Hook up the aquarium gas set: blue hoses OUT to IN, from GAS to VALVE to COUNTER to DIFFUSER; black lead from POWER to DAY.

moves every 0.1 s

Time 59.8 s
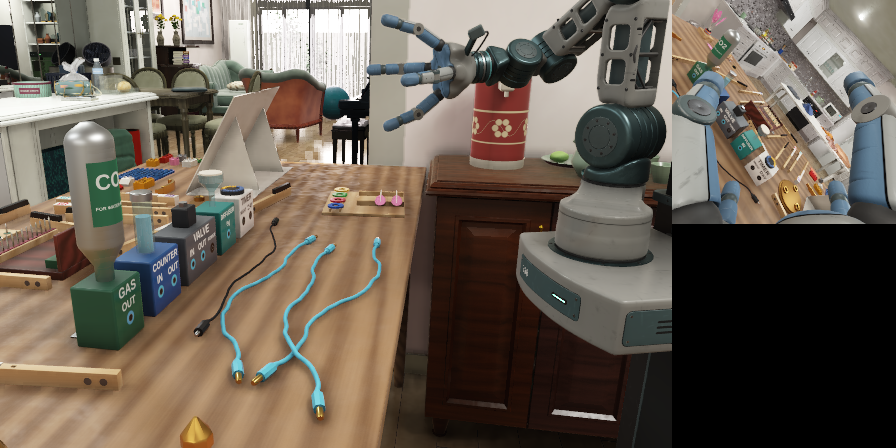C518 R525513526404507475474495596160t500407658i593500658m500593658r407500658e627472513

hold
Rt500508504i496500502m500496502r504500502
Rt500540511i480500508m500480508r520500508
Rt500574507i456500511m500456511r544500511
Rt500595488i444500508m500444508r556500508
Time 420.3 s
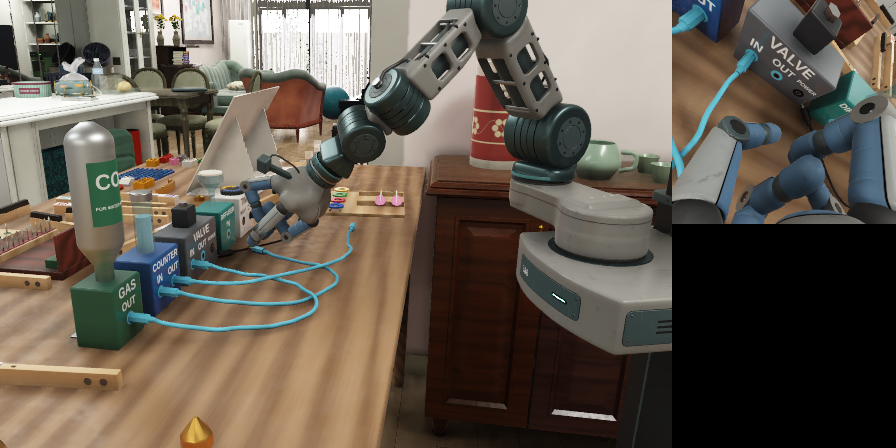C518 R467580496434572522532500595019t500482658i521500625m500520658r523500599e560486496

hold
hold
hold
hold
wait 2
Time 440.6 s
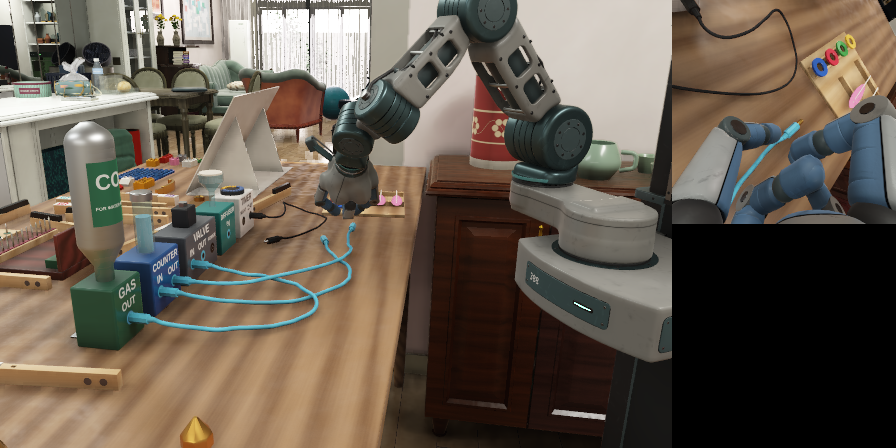C518 R505580539494571570600499509019t500483658i521500625m500520658r523500599e556487496

R509500517500504500500 B500500520
R509500516500504500500 B500500521
R509500516500504500500 B500500522
R509500517500504500500 B500500522
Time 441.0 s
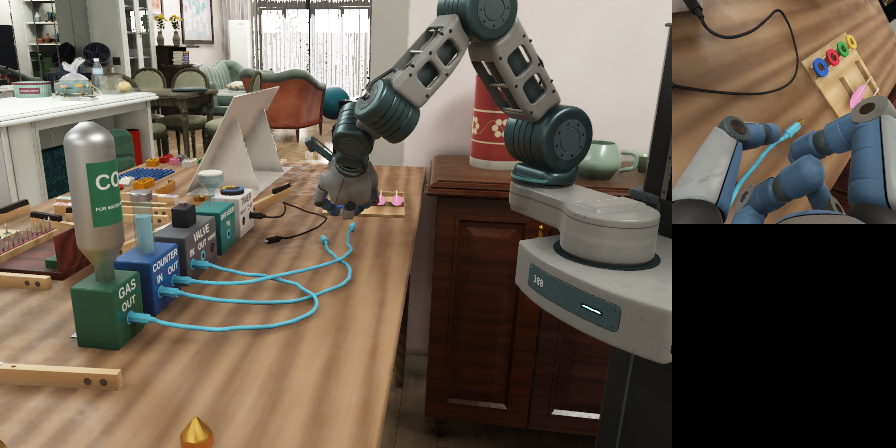C518 R505580539494571570600499510019t500483658i521500625m500520658r523500599e555487495

R509500518500504500500 B500500523
R510500519500505500500 B500500523
R510500518500505500500 B500500524
R510500519500505500500 B500500524
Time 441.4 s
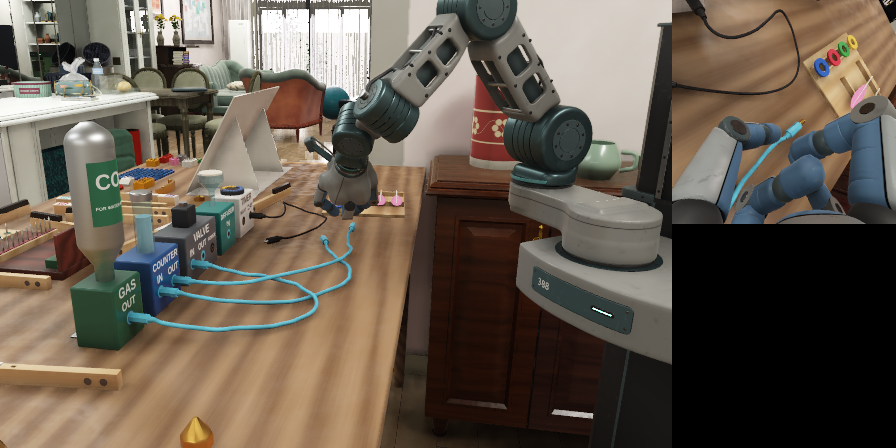C518 R505580538493572570599499510019t500483658i521500625m500520658r523500599e555487495

R510500520500505500500 B500500524
R511500520500505500500 B500500524
R511500520501505500500 B500500524
R511499520501505500500 B500500524
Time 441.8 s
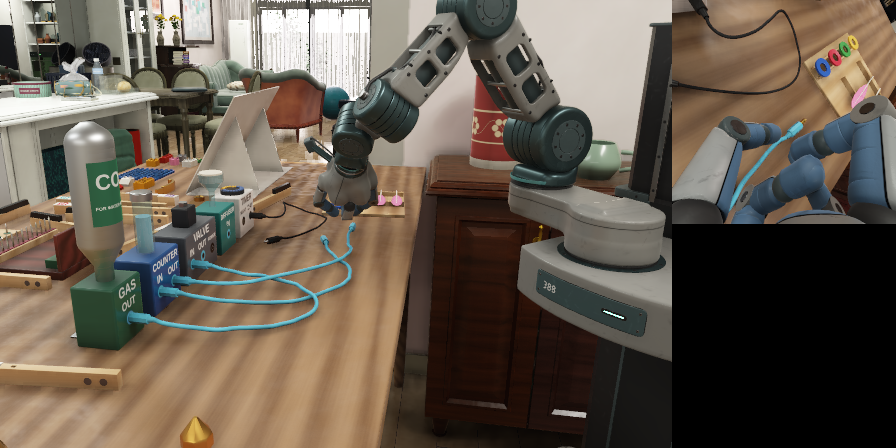C518 R504581538493571570599499510019t500483658i521500625m500520658r523500599e555486494

R511500520500505500500 B500500525
R511500520500505500500 B500500525
R511500521500505500500 B500500525
R510499521500505500500 B500500525
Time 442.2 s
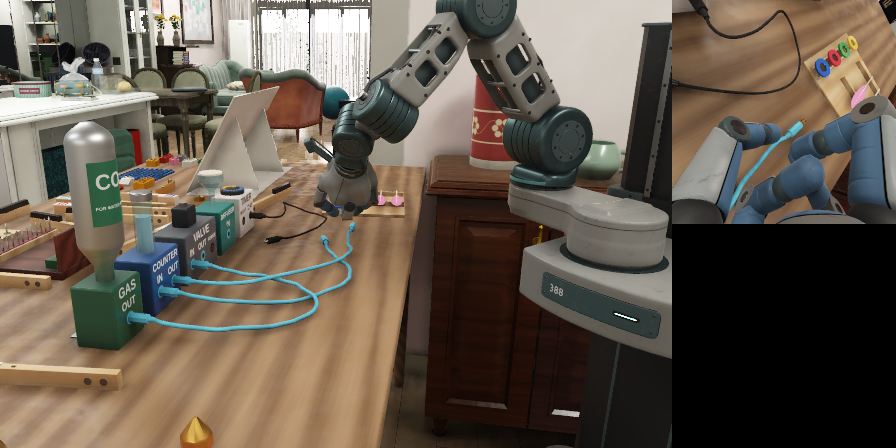C518 R504581538493571570599499510019t500483658i521500625m500520658r523500599e554486493

R511499521500505500500e506502512 B500500525
R511500521500505500500 B500500525
R511500521500505500500 B500500525
R510500520500505500500 B500500525
